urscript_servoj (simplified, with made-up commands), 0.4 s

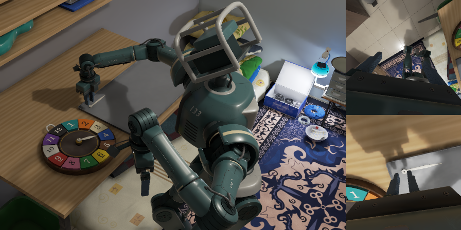R joints 34 69 -40 78 -107 83 47, 429 -524 42, 0 -1 -100, -70 -71 1, 22. L joints 122 63 -85 118 -59 111 -118, 329 259 387, 0 0 -100, 0 -100 0, 110. Torso joints 375. Base. Camera 495 1154 1412, -20 -73 -65, -98 21 6
right: servoj([0.5939, 1.1988, -0.6990, 1.3603, -1.8668, 1.4437, 0.8121])
right: rq_move(205)
left: servoj([2.1368, 1.0933, -1.4901, 2.0626, -1.0379, 1.9406, -2.0589])
left: rq_move(0)
set_torso([0.375])
set_base([0.000, 0.000, 0.0000])

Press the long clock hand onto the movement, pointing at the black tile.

right: servoj([0.5878, 1.1940, -0.7026, 1.3554, -1.8729, 1.4324, 0.8137])
set_base([0.000, 0.000, -0.0001])
